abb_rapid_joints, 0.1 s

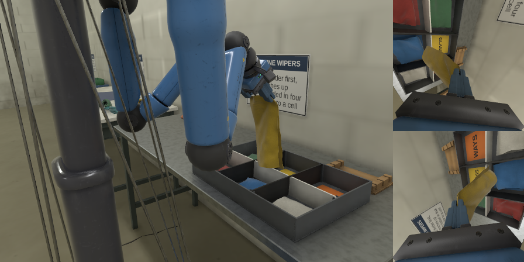R joints -38 1 137 -21 -98 -64, 456 -22 345, 68 9 -73, -73 1 -68, 3. L joints -22 -6 143 -3 -93 -74, 454 79 344, 67 -21 -71, 73 0 68, 2. Torso joints 815. Base. Camera -201 -675 512, 49 83 -29, 85 -52 -5
T_ROB_R: MoveAbsJ [-38.0,0.8,136.9,-20.8,-97.9,-64.0], vmax, fine, tool0;
T_ROB_R: g_MoveTo 2.7;
T_ROB_L: MoveAbsJ [-21.7,-5.8,143.1,-3.0,-93.0,-74.4], vmax, fine, tool0;
T_ROB_L: g_MoveTo 1.8;
Set_torso [815.5];
Set_base [0.0,0.0,0.0];

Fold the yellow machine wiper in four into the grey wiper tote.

T_ROB_R: MoveAbsJ [-38.0,0.8,136.9,-20.8,-98.0,-64.0], vmax, fine, tool0;
T_ROB_R: g_MoveTo 0.0;
T_ROB_L: MoveAbsJ [-21.7,-5.8,143.1,-3.0,-93.1,-74.4], vmax, fine, tool0;
T_ROB_L: g_MoveTo 0.1;
Set_base [0.1,-0.1,0.0];
